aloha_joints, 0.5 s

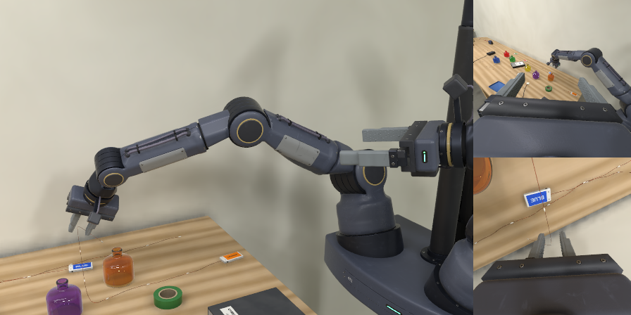R joints 0 61 -35 45 -19 51 100, 692 -478 89, 25 -51 -82, 91 -16 37, 30. L joints -8 -18 -12 117 62 57 86, 383 134 416, 51 -84 -16, -85 -53 4, 110. Torso joints 509. Base. Camera 941 718 654, -47 -82 -31, -87 50 0
[-0.134, -0.308, -0.206, 2.044, 1.074, 0.995, 1.500, 1.00, 0.005, 1.063, -0.618, 0.784, -0.328, 0.885, 1.740, 0.27, 0.509, 0.000, 0.000, 0.000]

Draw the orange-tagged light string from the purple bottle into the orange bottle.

[-0.134, -0.308, -0.206, 2.044, 1.074, 0.995, 1.500, 1.00, 0.049, 1.122, -0.613, 0.736, -0.318, 0.867, 1.747, 0.27, 0.509, 0.000, 0.000, 0.000]
